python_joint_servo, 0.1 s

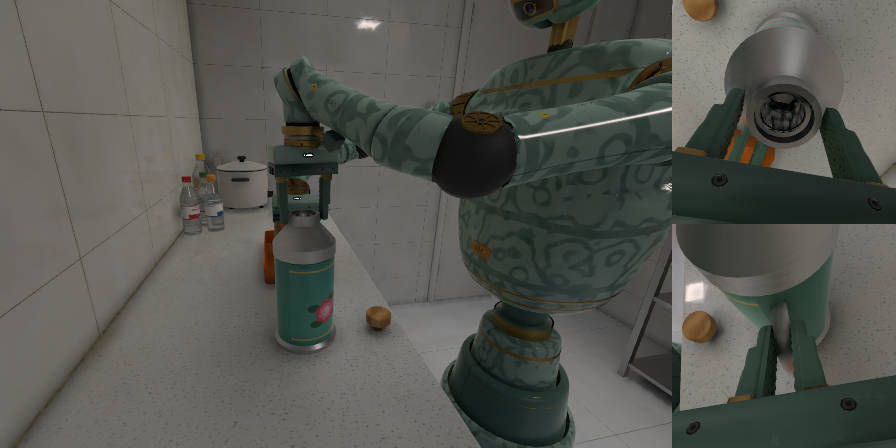R joints 76 39 -85 83 -76 59 99, 527 -82 160, 0 75 -66, 100 0 0, 14. L joints 82 2 -62 69 121 -142 -143, 527 3 254, 0 1 -100, 98 22 0, 63. Torso joints 359. Base. Camera 585 541 412, -20 -93 -31, -98 21 2
right.servo_j([1.330, 0.680, -1.492, 1.440, -1.334, 1.038, 1.725])
right.gripper.move(0.014)
left.servo_j([1.435, 0.032, -1.086, 1.200, 2.115, -2.470, -2.493])
left.gripper.move(0.063)
torso.move(0.359)
base.move(0.000, 0.000, 0.000)

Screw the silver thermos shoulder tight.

right.servo_j([1.330, 0.681, -1.491, 1.442, -1.332, 1.039, 1.724])
right.gripper.move(0.000)
left.servo_j([1.433, 0.031, -1.089, 1.202, 2.112, -2.466, -2.486])
left.gripper.move(0.068)
